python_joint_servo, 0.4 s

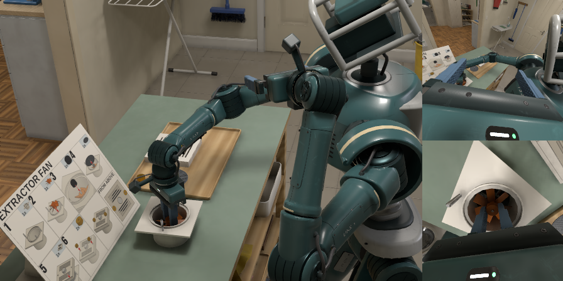R joints 70 13 -79 72 -111 90 24, 517 -42 60, 0 -1 -100, 55 -83 0, 25. L joints 75 48 2 128 -58 84 19, 254 148 561, 26 -93 -27, -96 -27 0, 110. Torso joints 464. Base. Camera 388 1225 1091, 0 -85 -53, -100 3 -5
right.servo_j([1.218, 0.235, -1.377, 1.262, -1.929, 1.572, 0.411])
right.gripper.move(0.025)
left.servo_j([1.318, 0.840, 0.039, 2.232, -1.018, 1.458, 0.338])
left.gripper.move(0.110)
torso.move(0.464)
base.move(0.000, 0.000, 0.000)

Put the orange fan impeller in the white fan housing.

right.servo_j([1.210, 0.233, -1.382, 1.255, -1.935, 1.561, 0.408])
right.gripper.move(0.000)
